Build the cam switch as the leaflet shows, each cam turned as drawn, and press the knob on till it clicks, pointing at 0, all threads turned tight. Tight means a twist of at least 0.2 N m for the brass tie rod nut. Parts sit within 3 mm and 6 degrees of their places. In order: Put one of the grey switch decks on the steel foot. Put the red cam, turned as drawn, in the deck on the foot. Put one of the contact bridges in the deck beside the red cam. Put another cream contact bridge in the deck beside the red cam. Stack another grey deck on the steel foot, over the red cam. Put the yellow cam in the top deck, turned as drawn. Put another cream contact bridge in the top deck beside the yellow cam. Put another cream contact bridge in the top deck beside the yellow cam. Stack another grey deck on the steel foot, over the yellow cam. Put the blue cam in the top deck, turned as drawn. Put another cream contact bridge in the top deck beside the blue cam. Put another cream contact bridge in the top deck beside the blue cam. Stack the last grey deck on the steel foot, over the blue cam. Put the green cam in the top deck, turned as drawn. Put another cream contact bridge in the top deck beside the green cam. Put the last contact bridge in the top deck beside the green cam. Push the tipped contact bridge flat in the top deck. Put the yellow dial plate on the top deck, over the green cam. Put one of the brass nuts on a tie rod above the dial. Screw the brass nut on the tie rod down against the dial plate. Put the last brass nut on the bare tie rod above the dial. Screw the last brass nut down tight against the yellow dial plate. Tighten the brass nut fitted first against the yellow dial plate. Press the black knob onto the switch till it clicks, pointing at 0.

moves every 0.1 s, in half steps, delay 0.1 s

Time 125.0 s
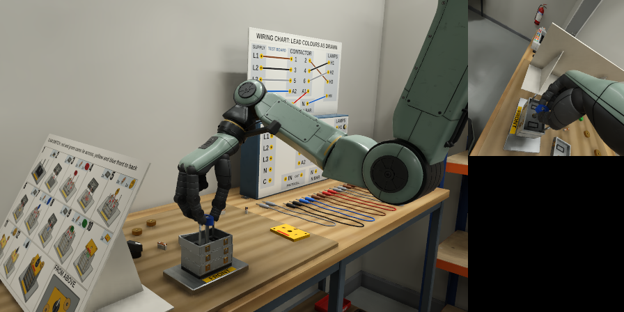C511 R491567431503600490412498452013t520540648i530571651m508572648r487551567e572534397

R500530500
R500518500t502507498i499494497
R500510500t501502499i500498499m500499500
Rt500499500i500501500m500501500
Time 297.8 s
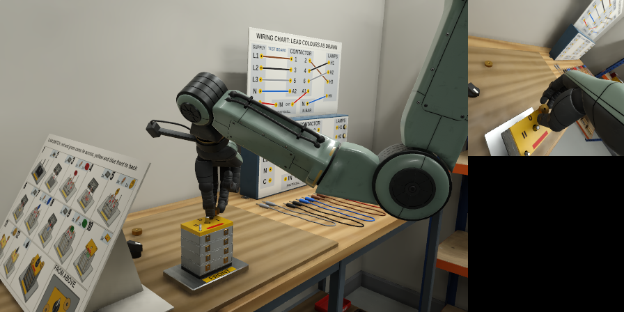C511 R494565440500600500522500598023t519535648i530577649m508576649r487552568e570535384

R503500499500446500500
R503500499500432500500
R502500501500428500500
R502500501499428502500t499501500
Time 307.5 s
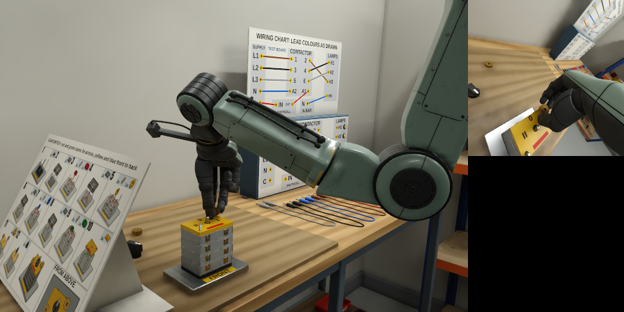C511 R494565440500600500523500597022t518535648i531577650m508576649r487551567e569535384

R504502500500440500500
R503500499500430500500
R502500501500428500500t500501500
R502500501500430500500t499500500
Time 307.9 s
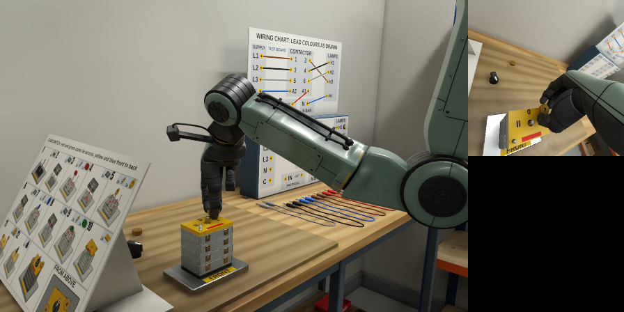C511 R494565440501600500474500597022t520536647i531577650m508576649r487551567e582537381

R500500500499432502500
R500500500499434502500t499501500
R502500501499436502500
R502500501499438502500
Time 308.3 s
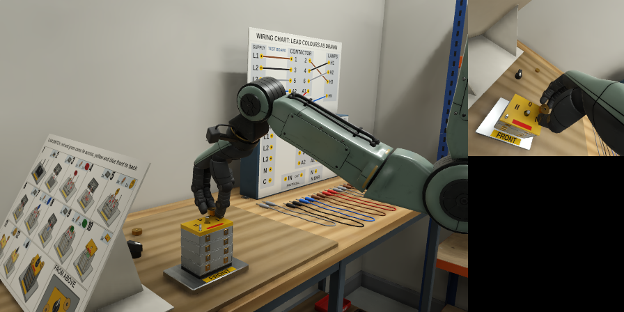C511 R495565440501600500430501572022t519536648i531577650m508576649r487551567e587537379

R501498503499438502500r500500501
R501500503500436500500t500499500
R500500500500436500500
R500500500500434500500
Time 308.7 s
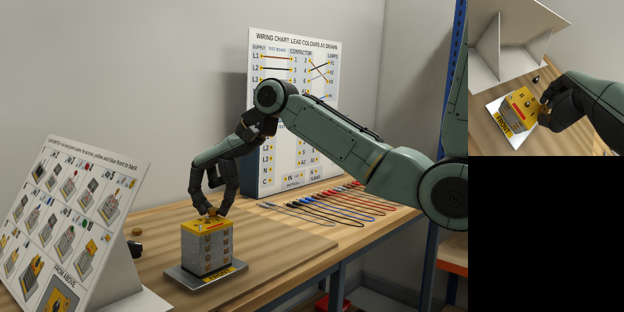C511 R495565441500600500407500537022t519536648i531577650m508576649r487551568e586537381

R501500503500428500500
R501500503498422499500t500499501m500501501r500498511
R499500502498416499500t500502501i500497500m500498501
R499500502498414499500t500503501m500501501
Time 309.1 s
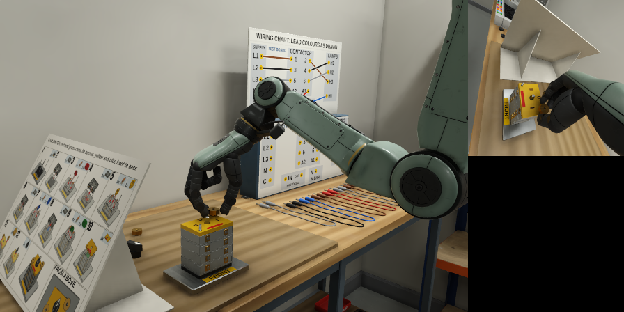C511 R495565441500600501401500483023t519535648i531577650m508576649r487550571e579536390

R500500500498424499500t501502500i500499500m500499500
R500500500499442497500t501507498i499498499m500497498r500500499
R500500500499478497500t501512496i499494498m500494497r500500496
R502500501498516499500t501513496i499493498m500494498
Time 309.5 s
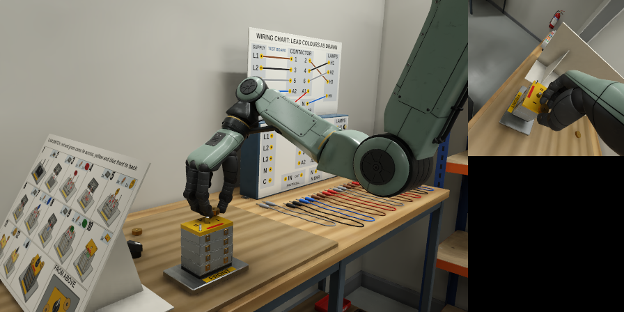C511 R494565441500600501426500432018t520538648i531576650m508574649r487549578e568531403

R503500499500546500500t500510497r500500496
R501500498500564500500t501507499i499494499m499497500r500500497
R501500498500576500500t501508498m499496499r500500497
R501500498501582498500t502511497i499493498r500501497
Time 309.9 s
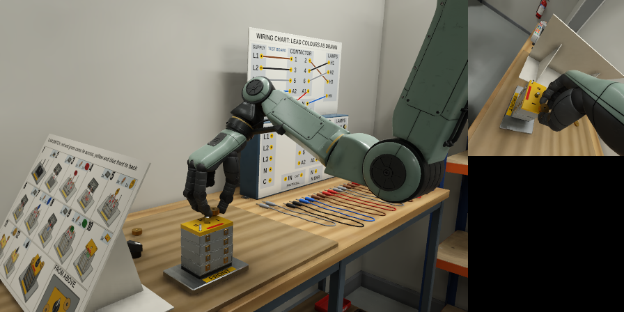C511 R495565441500600500410500457017t519538648i531575650m508573649r487549574e574534397

R501500498502580501500t502512496m500495498r500501497
R501500498502574501500r500501497
R501500498502570501500t502514496i498492498m500494498r500501497
R498500499502566501500
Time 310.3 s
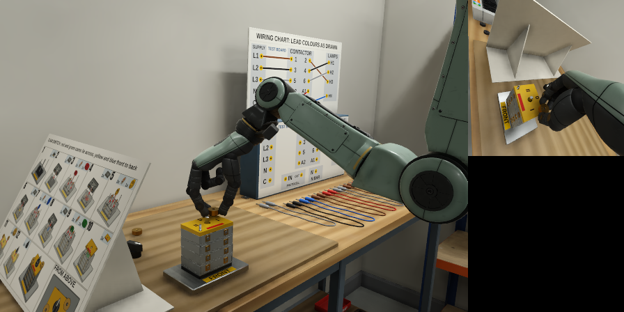C511 R495565441500600500401500515016t519539648i531575650m508573649r487550570e583537385

R498500499502566501500
R498500499501564498500r500501499
R500500500501564498500
R500500500502564501500
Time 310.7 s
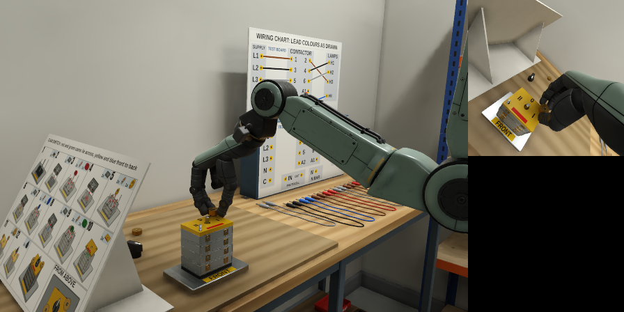C511 R495565441501600500424501565016t518538648i531574650m508572649r487551568e587537379

R498500499502564501500
R498500499500566500500t503513496m500495498
R497500501500570500500
R497500501501572498500
